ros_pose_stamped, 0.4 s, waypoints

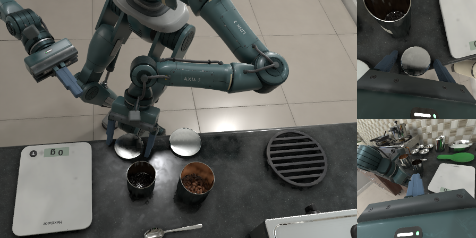R 431 201 155, 16 95 -26, 99 -17 0, 0. L 411 339 21, 47 17 -87, 34 -94 -1, 94. Camera 693 607 787, -48 -24 -84, -60 79 11
right_pose: {position: {x: 0.4314, y: 0.2013, z: 0.1548}, orientation: {x: -0.608, y: -0.510, z: -0.464, w: 0.393}}
right_gripper: {position: 0.0000}
left_pose: {position: {x: 0.4107, y: 0.3388, z: 0.0215}, orientation: {x: -0.952, y: -0.165, z: -0.254, w: 0.047}}
left_gripper: {position: 0.0940}

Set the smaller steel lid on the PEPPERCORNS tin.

left_pose: {position: {x: 0.4110, y: 0.3389, z: 0.0167}, orientation: {x: -0.952, y: -0.166, z: -0.254, w: 0.046}}
left_gripper: {position: 0.0590}
